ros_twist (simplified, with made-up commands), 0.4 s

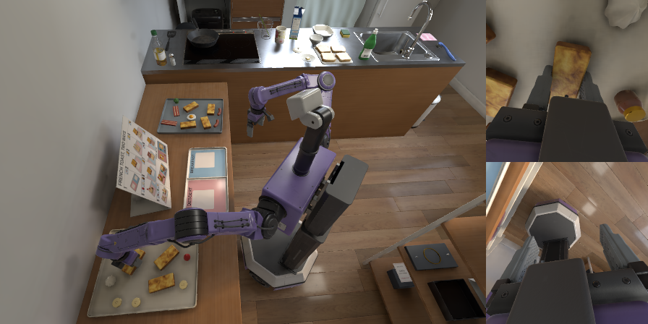R 379 -190 183, 0 0 -100, 0 -100 0, 94. L 444 618 29, 0 0 -100, 97 23 0, 42. Base. Camera -46 565 1044, 33 -50 -80, -82 -57 2

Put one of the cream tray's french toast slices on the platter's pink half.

right_twist: {linear: {x: 0.000, y: 0.000, z: 0.000}, angular: {x: 0.00, y: 0.00, z: 0.00}}
right_gripper: {position: 0.094}
left_twist: {linear: {x: -0.019, y: -0.130, z: 0.097}, angular: {x: 0.00, y: -0.01, z: -0.40}}
left_gripper: {position: 0.042}
cmd_vel: {linear: {x: 0.000, y: 0.000}, angular: {z: 0.000}}
